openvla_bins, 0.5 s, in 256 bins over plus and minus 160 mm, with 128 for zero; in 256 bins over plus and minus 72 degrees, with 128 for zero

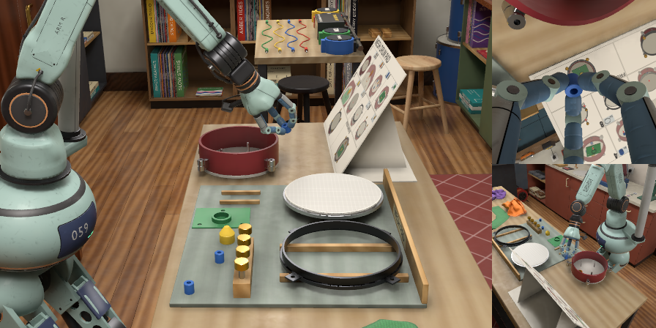R 91 -94 1697, 55 59 60, 49 -80 34, 12, tips 0 -14 146, 12 6 146, -13 7 147. Base. Camera 1538, -3 -92 -38

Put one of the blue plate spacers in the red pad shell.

128 128 128 128 128 128 1 128 128 128 128 128 128 128 128 128 109 186 128
